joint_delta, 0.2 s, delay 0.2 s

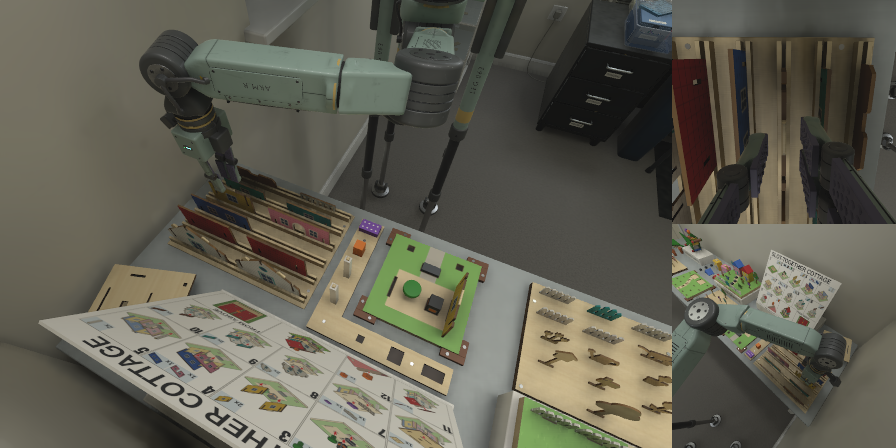R joints -18 107 87 91 73 93 17, 698 -260 108, 0 0 -100, -100 1 0, 24. Torso joints 607. Base. Camera 1011 145 621, -50 -24 -83, -43 90 -1

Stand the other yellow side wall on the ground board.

R495494505507506492498500 B500500500
